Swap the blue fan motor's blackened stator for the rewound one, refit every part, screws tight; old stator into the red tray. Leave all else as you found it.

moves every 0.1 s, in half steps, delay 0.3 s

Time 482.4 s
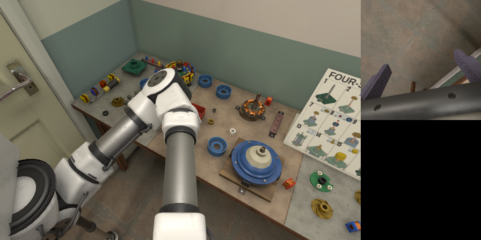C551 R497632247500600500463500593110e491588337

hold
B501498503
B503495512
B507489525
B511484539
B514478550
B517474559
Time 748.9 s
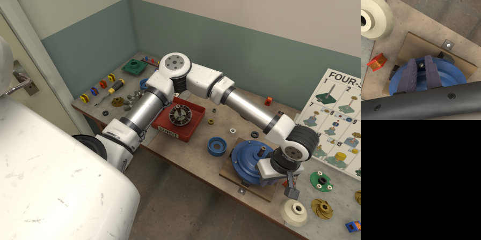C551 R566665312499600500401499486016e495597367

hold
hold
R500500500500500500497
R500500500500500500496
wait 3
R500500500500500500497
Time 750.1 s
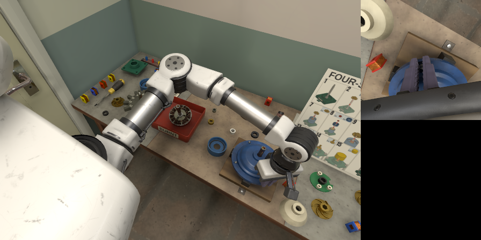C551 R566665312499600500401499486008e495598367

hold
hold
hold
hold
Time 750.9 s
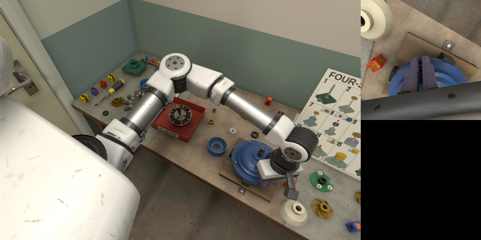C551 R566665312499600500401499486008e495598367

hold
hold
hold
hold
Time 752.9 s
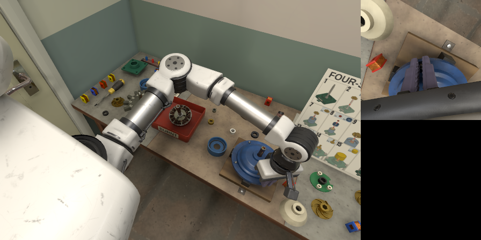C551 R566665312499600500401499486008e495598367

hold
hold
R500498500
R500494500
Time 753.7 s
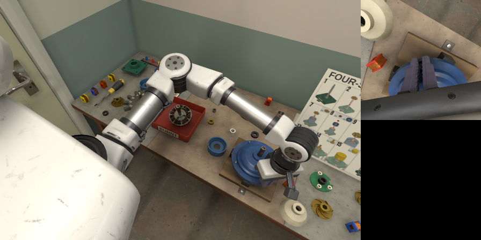C551 R566664312499600500401499486008e495597367

R502498506
R504500506
hold
hold
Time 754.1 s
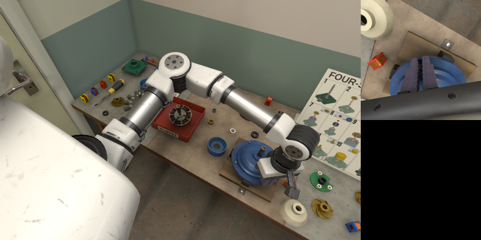C551 R566663312500600500401499486008e494597367

hold
hold
hold
hold
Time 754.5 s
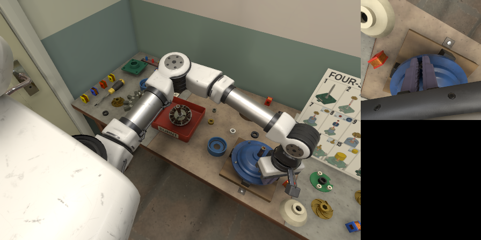C551 R567663313499600500401499486008e494597367

hold
hold
hold
hold
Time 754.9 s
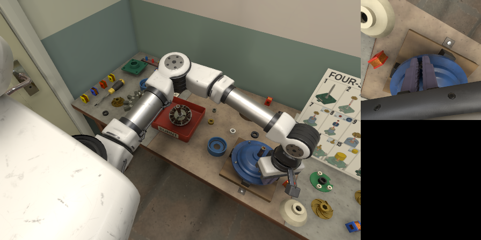C551 R567663313499600500401499486008e494597367

hold
hold
hold
hold
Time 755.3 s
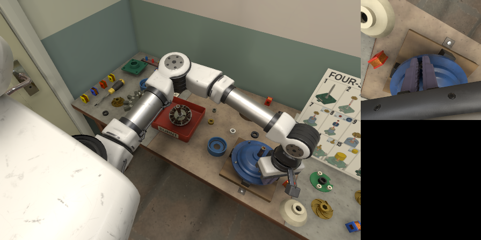C551 R567663313499600500401499486008e494597367

hold
hold
hold
hold
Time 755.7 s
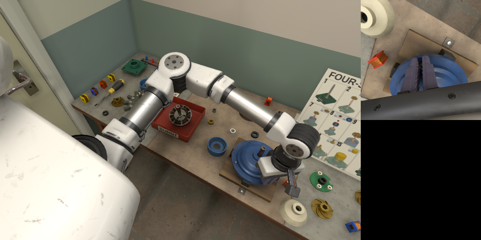C551 R567663313499600500401499486008e494597367

hold
hold
hold
hold
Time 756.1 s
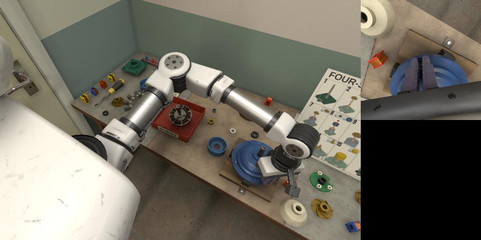C551 R567663313499600500401499486008e494597367

hold
hold
hold
hold
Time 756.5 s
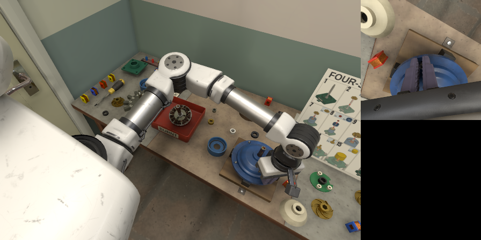C551 R567663313499600500401499486008e494597367

hold
hold
hold
hold
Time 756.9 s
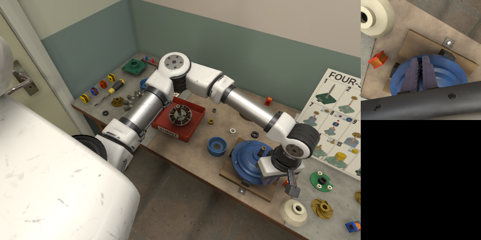C551 R567663313499600500401499486008e494597367

hold
hold
hold
hold
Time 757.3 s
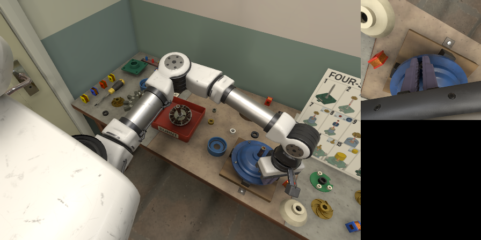C551 R567663313499600500401499486008e494597367

hold
hold
hold
hold
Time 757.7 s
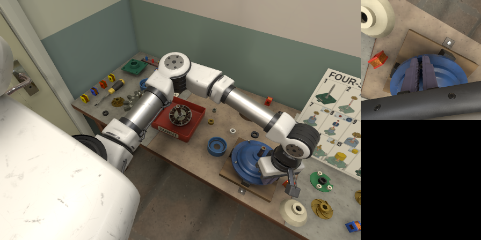C551 R567663313499600500401499486008e494597367

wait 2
R498502498
R498504498
R500500500
hold
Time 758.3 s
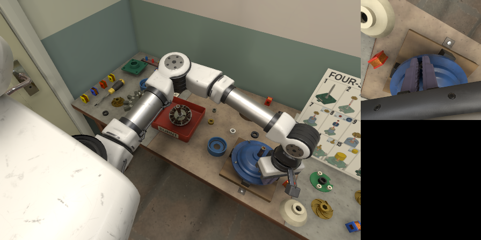C551 R567663313500600500401499486008e494597367

hold
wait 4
R500498498496500502500
R500496498490500503500
R500496498484500505500
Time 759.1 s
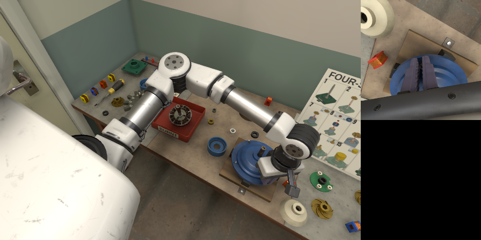C551 R567663313499600499401499486008e494597367

R498498498480500505500
R498500496480500505500
R500500496480500505500
R500498498480500507500
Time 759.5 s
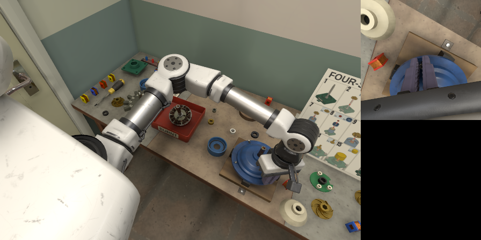C551 R567663312496599489401495486008e493600369

R498498500482500505500
R498500498490500503500
R500500498
hold
